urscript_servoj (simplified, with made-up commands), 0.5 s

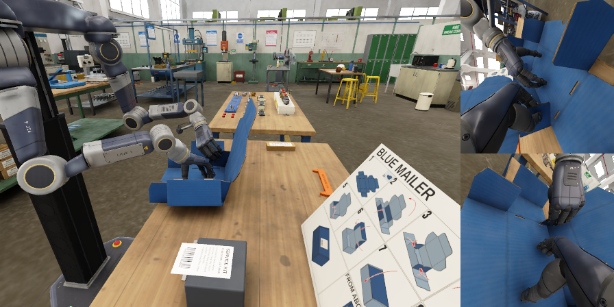R joints 27 21 -60 84 31 -59 -35, 474 -12 815, 13 -6 -99, 48 88 1, 93, tips 15 -7 124, 22 102 125, 4 100 125, -12 100 121, -28 99 105. L joints 46 17 -52 88 50 -65 -100, 516 123 852, 57 0 -83, -1 100 0, 0, tips 12 -42 122, 16 -55 125, 4 -52 126, -13 -49 121, -28 -49 109. Torso joints 638. Base. Camera 681 -725 1262, -11 91 -41, 99 11 0
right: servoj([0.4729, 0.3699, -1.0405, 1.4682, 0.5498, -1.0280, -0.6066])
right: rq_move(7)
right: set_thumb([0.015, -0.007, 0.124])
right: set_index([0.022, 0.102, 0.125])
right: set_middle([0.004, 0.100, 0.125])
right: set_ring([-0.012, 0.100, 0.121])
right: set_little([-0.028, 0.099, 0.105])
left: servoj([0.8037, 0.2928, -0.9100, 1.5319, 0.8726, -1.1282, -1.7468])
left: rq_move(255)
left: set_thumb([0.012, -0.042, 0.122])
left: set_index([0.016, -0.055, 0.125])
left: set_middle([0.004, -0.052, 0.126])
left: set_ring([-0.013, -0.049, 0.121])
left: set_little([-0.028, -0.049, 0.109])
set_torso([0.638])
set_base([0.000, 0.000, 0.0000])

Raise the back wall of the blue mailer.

right: servoj([0.4711, 0.3748, -1.0378, 1.4537, 0.5520, -1.0269, -0.6092])
right: rq_move(48)
right: set_thumb([0.015, -0.004, 0.125])
right: set_index([0.021, 0.098, 0.126])
right: set_middle([0.004, 0.099, 0.125])
left: servoj([0.7945, 0.3016, -0.9080, 1.4884, 0.8791, -1.1165, -1.7470])
left: set_thumb([0.019, -0.070, 0.108])
left: set_index([0.020, -0.036, 0.117])
left: set_middle([0.005, -0.042, 0.121])
left: set_ring([-0.012, -0.045, 0.119])
left: set_little([-0.027, -0.048, 0.109])
set_torso([0.637])
